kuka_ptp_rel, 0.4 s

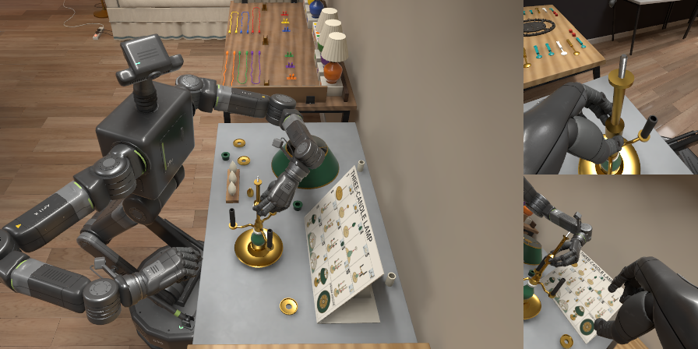R joints 96 113 -90 113 164 -58 -80, 323 -373 341, 36 54 -76, 42 64 65, 28, tips 15 17 124, 15 76 126, 7 44 74, -10 41 66, -21 39 59. L joints 78 23 -73 86 120 -76 -13, 377 -33 234, -61 -7 -79, -11 99 0, 20, tips 15 -30 124, 24 -66 125, 6 -66 125, -10 -40 62, -21 -40 56. Torso joints 259. Base. Camera 681 -864 1197, -24 69 -69, 94 33 0

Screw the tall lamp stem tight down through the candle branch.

R: PTP_REL {A1 0.00, A2 0.03, A3 0.03, A4 0.06, A5 -0.02, A6 0.02, A7 0.03}
R: GRIP(27.3)
L: PTP_REL {A1 0.89, A2 -6.06, A3 0.16, A4 -8.41, A5 2.29, A6 -9.91, A7 -9.65}
L: GRIP(5.5)
L: SET_ring({ring_x 0.1, ring_y 0.2, ring_z -2.7})
L: SET_little({little_x -0.5, little_y -0.1, little_z -1.6})
